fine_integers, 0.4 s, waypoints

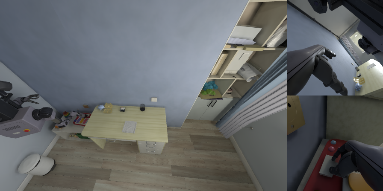R 401 -341 523, 37 -21 -91, -57 -82 -4, 9, tips 15 30 124, 22 64 126, 5 44 75, -11 40 66, -27 38 60. L 323 -25 1149, -18 -82 -54, 13 53 -84, 96, tips 15 12 123, 26 -104 125, 5 -107 125, -16 -107 122, -39 -101 104. Base. Camera -893 -1089 2035, 67 -20 -71, -32 -95 -3
40119,-34082,52316,28413,-9120,6478,913,1500,2969,12449,2193,6367,12566,500,4397,7466,-1131,4017,6627,-2709,3784,5989,32300,-2535,114908,-3101,-26587,14460,9600,1511,1239,12292,2575,-10386,12498,500,-10667,12502,-1614,-10666,12204,-3942,-10065,10395,0,0,0

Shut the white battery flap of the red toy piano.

39040,-35090,53254,28132,-9879,5807,1795,859,2133,12499,2183,6439,12508,500,4399,7476,-1133,4016,6637,-2710,3783,5997,32214,-2436,114887,-3093,-26587,14443,9600,1517,1259,12316,2573,-10557,12506,500,-10663,12507,-1630,-10719,12172,-3979,-10232,10388,5,-1,0
